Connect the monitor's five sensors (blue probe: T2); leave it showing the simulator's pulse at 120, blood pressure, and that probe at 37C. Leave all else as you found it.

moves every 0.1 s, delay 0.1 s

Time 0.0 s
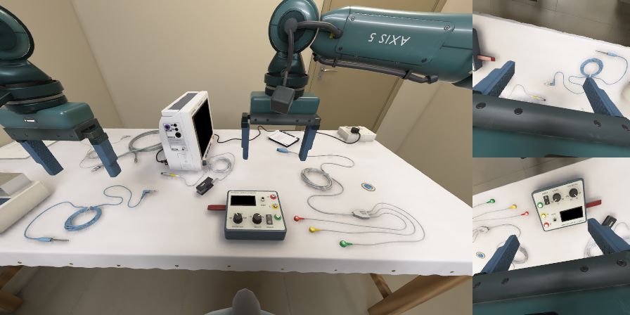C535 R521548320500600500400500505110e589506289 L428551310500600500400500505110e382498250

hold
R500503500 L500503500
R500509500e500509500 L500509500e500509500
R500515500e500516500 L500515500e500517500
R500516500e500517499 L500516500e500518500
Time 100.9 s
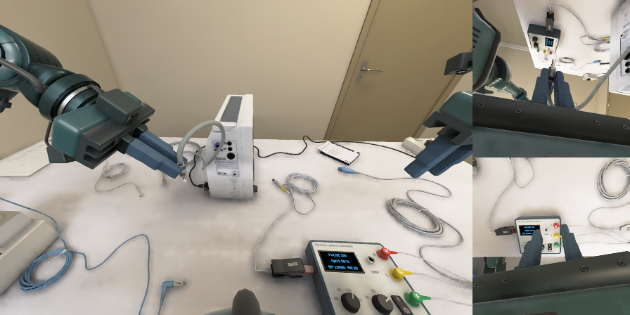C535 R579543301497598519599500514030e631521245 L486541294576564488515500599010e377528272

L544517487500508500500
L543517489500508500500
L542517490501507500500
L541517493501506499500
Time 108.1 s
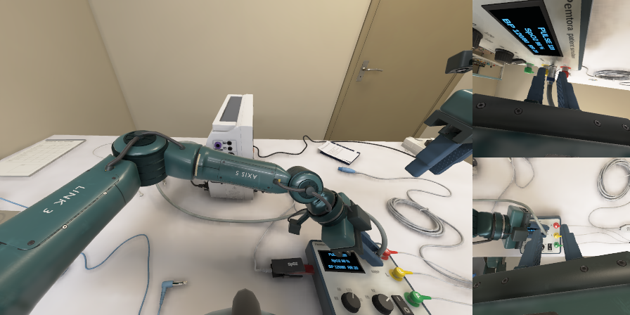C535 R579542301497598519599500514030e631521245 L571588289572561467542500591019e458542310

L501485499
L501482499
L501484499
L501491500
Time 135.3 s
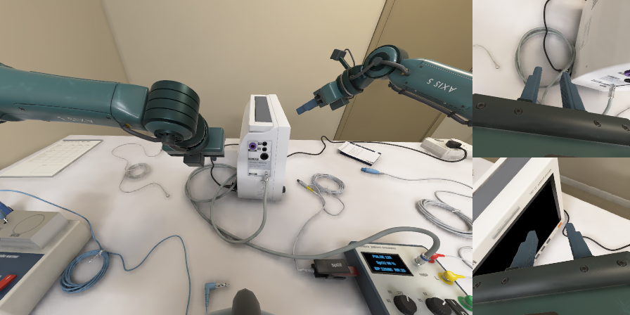C535 R559550387456562565579493560060e612530283 L471561340500575566600500500030e401512291

R505554528507503498500 L451513539505496500500e468522483
R502554529507503499500 L456517544505497500500
R500552527507503499500 L459518546506497501500
R499547524506503499500 L461519547506497501500
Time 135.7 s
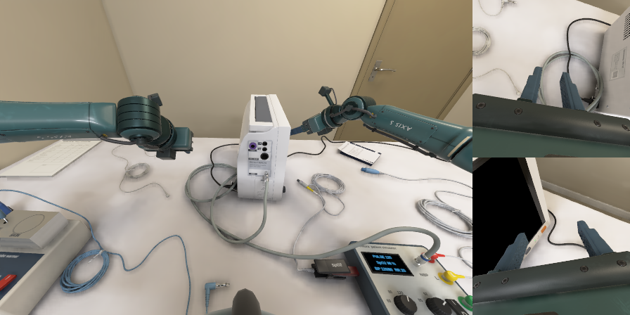C535 R560570398460557572581486556080e608541287 L454567357497571571600500505030e389521286

R497541521504502499500 L461519548506497500500e493516498
R495534518 L462519548506497500500e496513500
R493530515501501500500 L462518548506497501500e499513503
R492528514 L462519548506497501500e502514506
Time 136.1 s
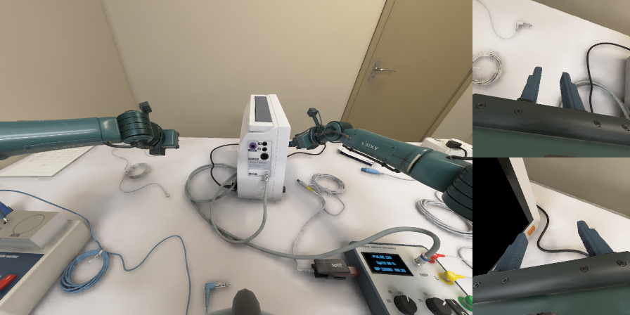C535 R559586406462554575582483554080e600550293 L437575377493564576600500509030e387528286

R492526514 L463519548506498500500e505515509
R493523512 L463519549506498500500e509514512
R495517509 L464519547506497500500
R498509504 L468519544505497500500
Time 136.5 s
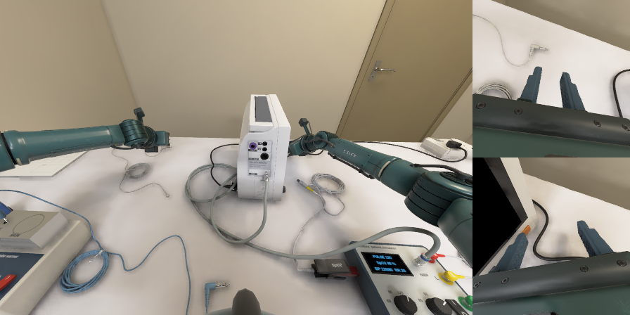C535 R556594411462554575583484554081e592556296 L420583398489558581599500514030e391534291

L475521540504498500500
L485524532
L493524525
L499522520
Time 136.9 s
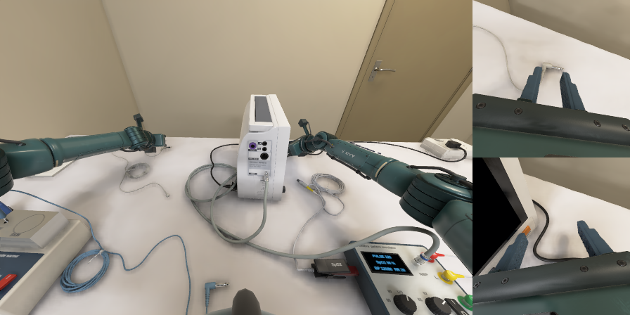C535 R556594411461553575582484554080e592557297 L410593411487555583599500515030e399541298

L501516514
L501509507
hold
hold
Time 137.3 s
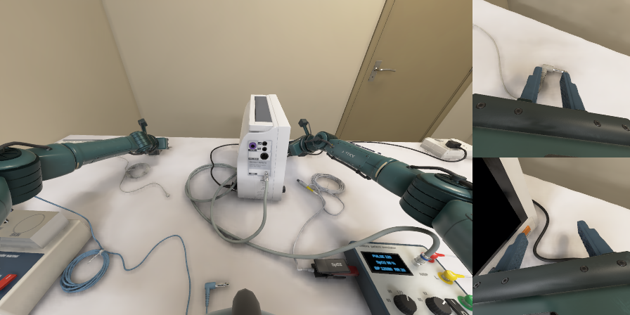C535 R556594411461553575582484554080e592557297 L410597415487555583599500515030e403544301

hold
hold
L501501501
L501502501
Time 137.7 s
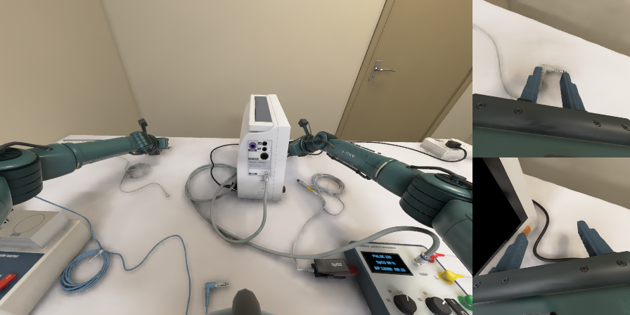C535 R556594411461553575582484554080e592557297 L411597415487555583599500515030e403544301

L501502501
hold
hold
R504505503 L500501501
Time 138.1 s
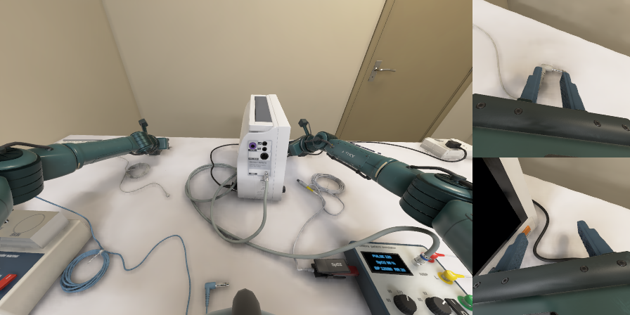C535 R556594411461553575582484554080e592557297 L411597415487555583599500515030e403545301

R508504504
R506506506500501498500
R503509508
R499509509
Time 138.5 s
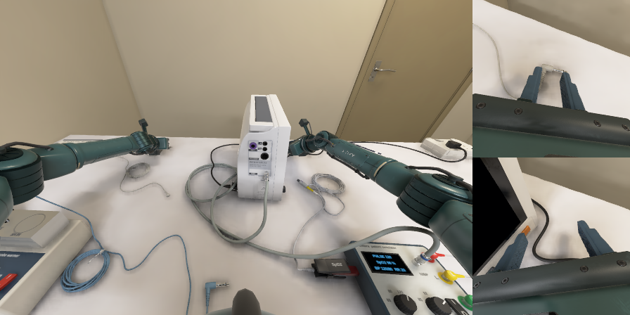C535 R557596412461554575582484555080e590558297 L411597415487555583599500515030e403545301

R492505505
R494498502
R497499502
R505499500
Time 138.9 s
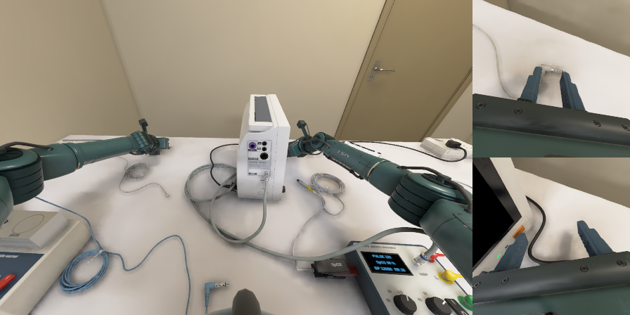C535 R556597413462554575582483554080e588558298 L411597415487555583599500515030e403544300

R513498496
R512496483
R507495469
R501495459
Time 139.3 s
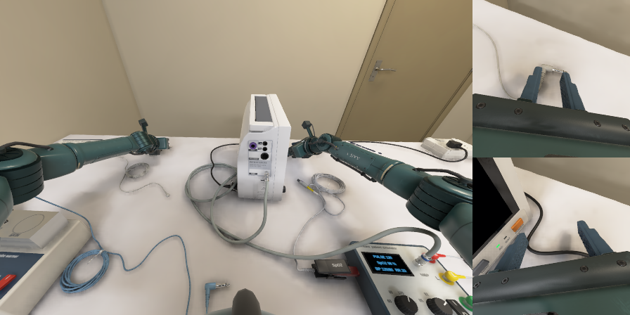C535 R560596404462554575583483554080e599555292 L411597415487555583599500515030e403545300

R498496457e538476476
R497497465
R498497476
R499499488
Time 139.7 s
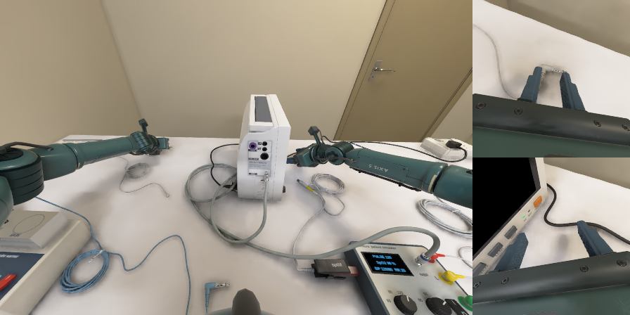C535 R559594391462554575583483554080e611548284 L411597415487555583599500515030e403545300

hold
hold
hold
L499501501
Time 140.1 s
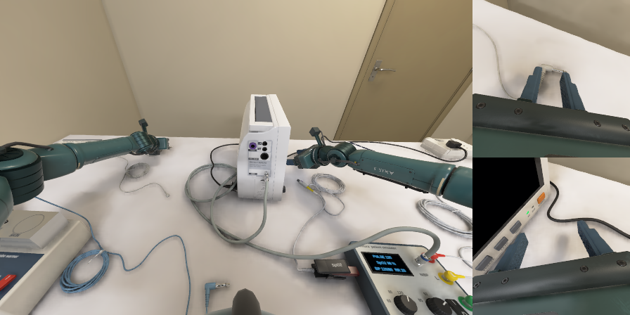C535 R559595390462554575583483554080e612548283 L411597415487555583599500515030e403545300

L498503502
L497504502
L496504502
L496504502
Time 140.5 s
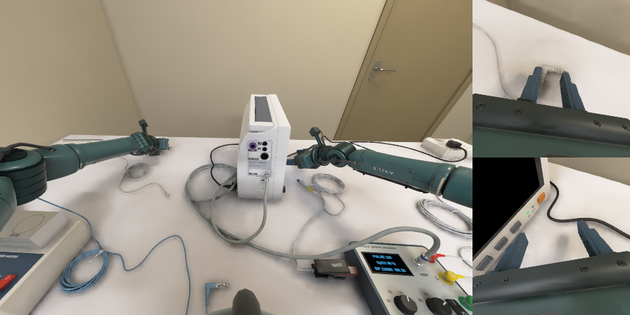C535 R559595390462554575583483554080e612548283 L410598416487555583599500515030e404545301

L496504503
L496504503
L497504502
L497504502
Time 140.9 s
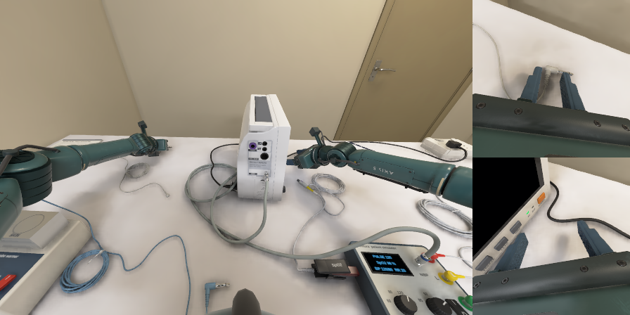C535 R559595390462554575583483554080e612548283 L408600417487555583599500515030e405547302

L498505502
L500505501
L500506500
L500505500
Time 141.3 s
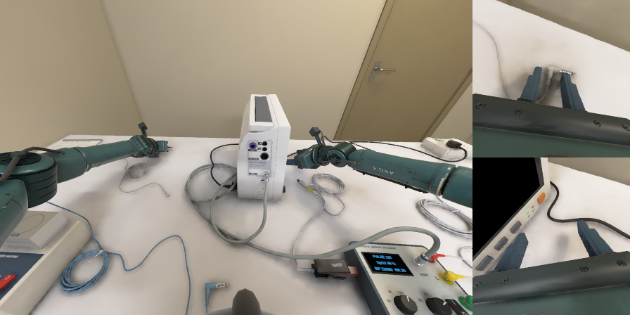C535 R559594390462554575583483554080e612548283 L408602417487555583599500515030e406548302

L500505500
L500506500
R500500500 L500508500e503500500
L500501500e500499500
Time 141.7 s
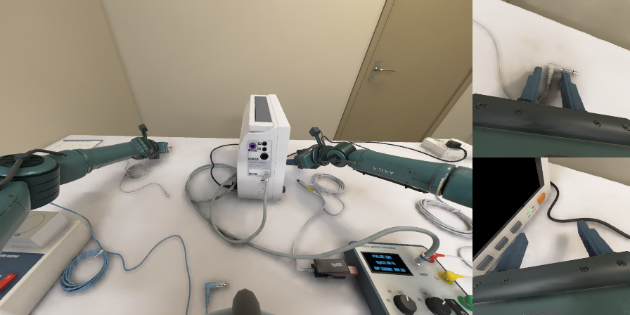C535 R559594390462554575583483554080e612548284 L407603418487554583599499515030e407549303

hold
hold
hold
hold
